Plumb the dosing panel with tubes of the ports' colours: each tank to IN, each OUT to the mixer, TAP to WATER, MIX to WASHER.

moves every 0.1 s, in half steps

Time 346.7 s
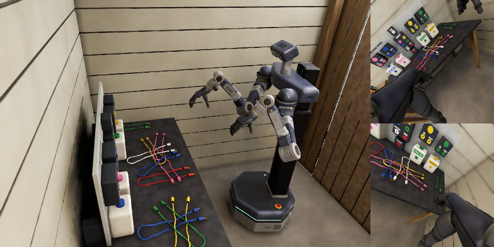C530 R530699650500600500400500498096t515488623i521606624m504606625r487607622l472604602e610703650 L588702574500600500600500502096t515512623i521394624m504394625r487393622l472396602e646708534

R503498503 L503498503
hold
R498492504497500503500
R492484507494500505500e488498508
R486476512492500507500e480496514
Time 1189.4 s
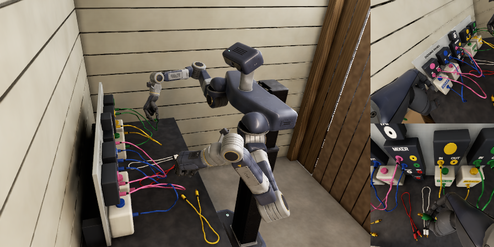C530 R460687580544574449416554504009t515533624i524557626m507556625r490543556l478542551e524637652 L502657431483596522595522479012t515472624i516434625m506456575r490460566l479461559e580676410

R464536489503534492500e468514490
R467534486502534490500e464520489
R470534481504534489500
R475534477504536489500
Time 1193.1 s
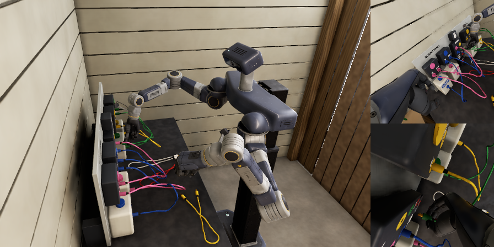C530 R423705546489560420488579561009t515533624i524557626m507556625r490543556l478542551e488643625 L502657430483596522595522479012t515472624i516434625m506456575r490460566l479461559e580676410

R475500498e485500476
R477500498e487498479
R483498499e489504484
R487496500502500496500
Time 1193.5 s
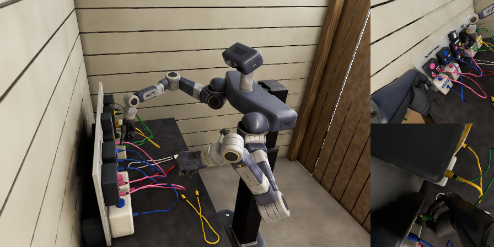C530 R418705545490560421489579561009t515533624i524557626m507556625r490543556l478542551e486643621 L502657430483596522595522479012t515472624i516434625m506456575r490460566l479461559e580676410

R489494499503500492500
R492492499503500492500
R492490499503500495500
R493492498502500496500
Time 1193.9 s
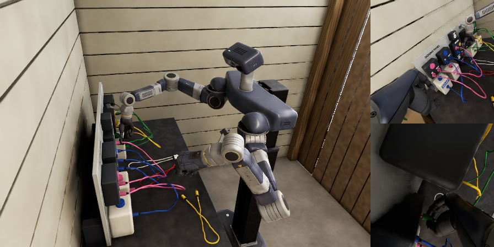C530 R417704546494563422494578563008t514534624i524557626m506556625r490543556l478542551e483643617 L502657431483596522595522479012t515472624i516434625m506456575r490460566l479461559e580676410

hold
hold
hold
R490496498t504526490i497486495m499487494
R486496496t504527489i497486494m499487493
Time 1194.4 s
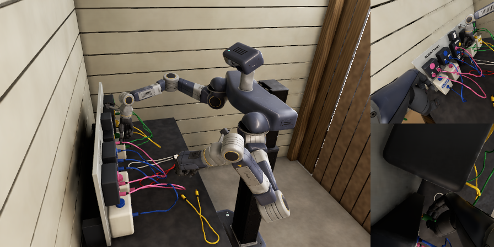C530 R417704546495563423495577563008t513534624i524557626m506556625r490543556l478542551e482643616 L502657431483596522595522478012t515472624i516434625m506456575r490460566l479461559e580676410

R485494495
R485496495t505528489m499486493
R485496495
R488494495
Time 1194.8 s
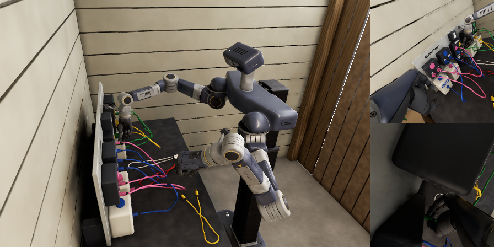C530 R416704545496563423495577563008t512534624i523557626m506557626r490543556l478542551e482644614 L503656431483596522595522478012t515472624i516434625m506456575r490460566l479461559e580676410

hold
hold
R497496500500500503500t506530487i497484493m499484492
R504498502500500500500
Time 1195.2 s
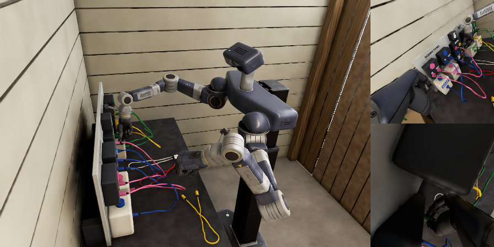C530 R416704546496563423495577564008t513535624i523557626m506557626r490543556l478542551e482644615 L502657431483596522595522479012t515472624i516434625m506456575r490460566l479461559e580676410

R504498502t504523491i498489495m499489494r500499502l500499501
R504498502t502507498i500499499m499500498r500498505l500499503
Rt502497500i501506500m500506500r500496507l501497506
Rt502495500i501507500m500507500r500498507l501498507
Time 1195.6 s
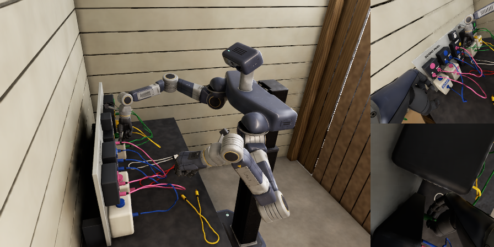C530 R416704545496563423495577563010t514534624i523558625m506558625r490542559l478541553e482644615 L502657430483596522595522479012t515472624i516434625m506456575r490460566l479461559e580676410

Rt502494500i500506500m500506500
Rt501496500i500503500m500503500r500501503
Rt500499500r500500502l500500501
hold
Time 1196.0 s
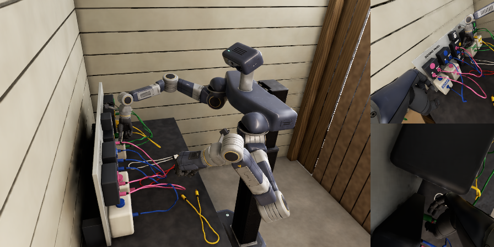C530 R416704546496563423495577564021t515529624i524565625m507565625r490540565l479539559e482644615 L502657430483596522595522479012t515472624i516434625m506456575r490460566l479461559e580676410

R511498501501502502500m500499500
R520500502501504504500m499500500
R525500502501506504500t500508498i500496499m499496499r500500499
R530500501501508504500t500502500i500498500m500498500r500501500e511484516
